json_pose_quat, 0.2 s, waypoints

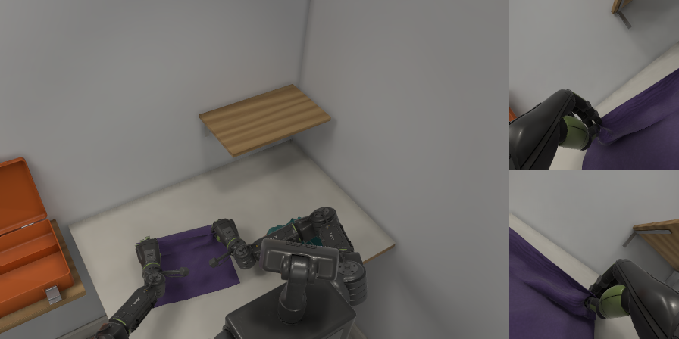R 584 -99 32, 63 -4 -78, 78 -5 63, 0, tips 16 39 125, 21 51 126, 4 46 125, -13 47 122, -28 49 110. L 628 131 36, 62 -18 -76, -73 20 -65, 0, tips 14 -46 121, 22 -57 125, 4 -55 123, -13 -53 122, -28 -55 109. Base. Camera -386 420 1429, 59 -41 -70, -54 -84 5
{"right": {"position": [0.584, -0.099, 0.032], "rotation": [0.242, 0.689, 0.644, 0.228], "gripper": 0.000, "thumb": [0.016, 0.039, 0.125], "index": [0.021, 0.051, 0.126], "middle": [0.004, 0.046, 0.125], "ring": [-0.013, 0.047, 0.122], "little": [-0.028, 0.049, 0.110]}, "left": {"position": [0.628, 0.131, 0.036], "rotation": [0.206, -0.569, 0.746, -0.277], "gripper": 0.000, "thumb": [0.014, -0.046, 0.121], "index": [0.022, -0.057, 0.125], "middle": [0.004, -0.055, 0.123], "ring": [-0.013, -0.053, 0.122], "little": [-0.028, -0.055, 0.109]}, "base": [0.000, 0.000, 0.000]}

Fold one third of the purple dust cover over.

{"right": {"position": [0.571, -0.096, 0.030], "rotation": [0.238, 0.694, 0.643, 0.220], "thumb": [0.018, 0.061, 0.115], "index": [0.020, 0.037, 0.121], "middle": [0.005, 0.041, 0.122], "little": [-0.027, 0.050, 0.109]}, "left": {"position": [0.618, 0.133, 0.036], "rotation": [0.202, -0.574, 0.746, -0.269], "thumb": [0.017, -0.056, 0.116], "index": [0.020, -0.048, 0.122], "middle": [0.004, -0.054, 0.123]}}
